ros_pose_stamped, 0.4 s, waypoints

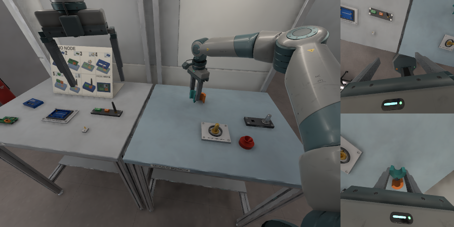R 737 -317 70, 0 0 -100, 98 17 0, 49. L 555 97 321, 0 0 -100, 0 -100 0, 128. Camera 139 -21 518, 72 -18 -67, -25 -97 0
right_pose: {position: {x: 0.7374, y: -0.3168, z: 0.0698}, orientation: {x: 0.642, y: 0.766, z: 0.001, w: 0.002}}
right_gripper: {position: 0.0487}
left_pose: {position: {x: 0.5547, y: 0.0966, z: 0.3212}, orientation: {x: -1.000, y: -0.001, z: 0.001, w: 0.000}}
left_gripper: {position: 0.1280}

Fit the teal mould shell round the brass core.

right_pose: {position: {x: 0.6833, y: -0.3160, z: 0.0842}, orientation: {x: 0.371, y: 0.929, z: 0.000, w: -0.002}}
right_gripper: {position: 0.0358}
left_pose: {position: {x: 0.5539, y: 0.0964, z: 0.3216}, orientation: {x: -1.000, y: -0.001, z: 0.001, w: 0.000}}
